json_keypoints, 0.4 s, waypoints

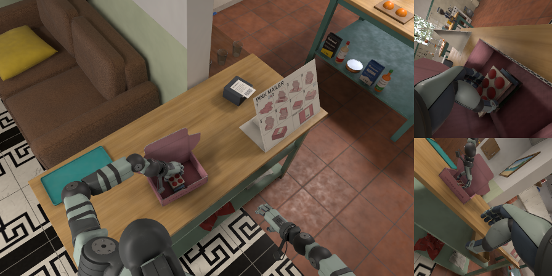R 454 -176 982, 21 28 -94, 53 77 35, 61, tips 12 2 104, 18 76 105, 3 76 105, -10 76 102. L 532 238 875, 4 9 -99, -81 59 2, 54, tips 12 -9 104, 17 -76 105, 4 -75 105, -10 -74 102. Base. Camera -6 -75 2120, 53 17 -83, 37 -93 5
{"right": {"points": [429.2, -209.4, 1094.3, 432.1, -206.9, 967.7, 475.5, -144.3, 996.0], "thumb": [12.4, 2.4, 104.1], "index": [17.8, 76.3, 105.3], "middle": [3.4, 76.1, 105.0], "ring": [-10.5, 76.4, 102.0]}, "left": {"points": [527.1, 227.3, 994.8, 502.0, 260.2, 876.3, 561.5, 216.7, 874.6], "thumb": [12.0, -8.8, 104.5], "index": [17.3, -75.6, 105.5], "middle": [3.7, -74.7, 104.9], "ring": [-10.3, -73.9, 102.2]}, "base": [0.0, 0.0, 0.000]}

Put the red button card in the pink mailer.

{"right": {"points": [429.1, -210.0, 1093.8, 431.9, -207.6, 967.2, 475.6, -144.8, 995.6], "thumb": [12.5, 2.2, 104.1], "index": [17.8, 76.2, 105.3], "middle": [3.5, 76.3, 105.0], "ring": [-10.4, 76.6, 102.0]}, "left": {"points": [527.2, 226.4, 985.1, 508.5, 254.9, 866.4, 555.9, 220.2, 865.1], "thumb": [11.0, -19.9, 103.5], "index": [17.2, -73.1, 105.8], "middle": [3.4, -66.5, 103.9], "ring": [-10.1, -73.0, 102.2]}, "base": [0.1, -0.2, 0.000]}
